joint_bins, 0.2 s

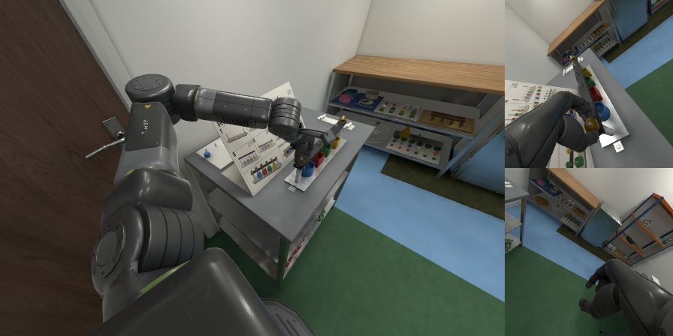R joints 140 71 -104 103 -89 82 -148, 474 -370 323, 0 0 -100, 100 0 0, 12, tips 14 28 125, 15 66 126, 6 43 74, -10 41 66, -22 39 60. L joints 128 67 -124 122 64 -65 71, 475 304 129, -1 0 -100, -98 -17 1, 23, tips 16 -27 125, 23 -66 125, 6 -66 125, -10 -42 58, -22 -41 53. Torso joints 230. Base. Head 50 41. Camera 96 64 520, 42 58 -70, 76 -64 -8

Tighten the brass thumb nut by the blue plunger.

128 128 128 128 128 128 128 31 128 128 128 128 128 128 128 128 128 128 128 128 128 128 128 129 141 128 116 165 162 34 22 128 127 128 128 128 128 128 129 128 128 128 128 128 128 128 128 128 128 128 128 128
